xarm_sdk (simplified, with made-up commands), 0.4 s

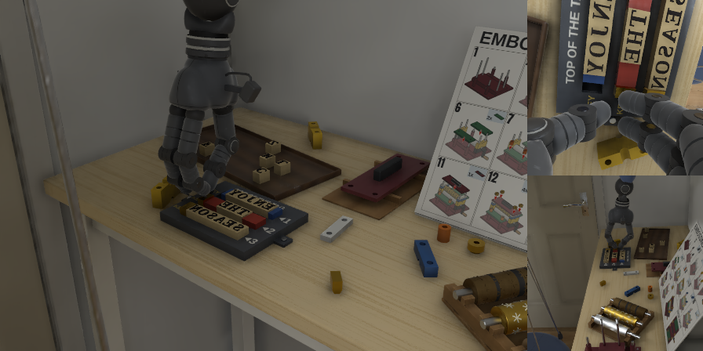R 573 -42 39, -17 5 -98, -93 32 17, 7, tips 0 -16 176, 15 12 174, -15 14 178. Base. Camera -155 -378 423, 86 28 -43, 31 -95 -2
arm.set_servo_cartesian([573.1, -42.0, 39.2, 170.0, -0.6, -108.7])
arm.set_gripper_position(37)
arm.move_thumb(0.0, -15.9, 176.2)
arm.move_index(15.2, 12.4, 173.6)
arm.move_middle(-15.2, 14.1, 178.1)
base.move(0.0, 0.0, 0.0)

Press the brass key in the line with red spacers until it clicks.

arm.set_servo_cartesian([576.7, -43.9, 47.4, 170.8, 0.4, -108.8])
arm.set_gripper_position(69)
arm.move_thumb(0.0, -16.7, 176.5)
arm.move_index(15.2, 21.4, 183.7)
arm.move_middle(-15.2, 16.1, 178.1)
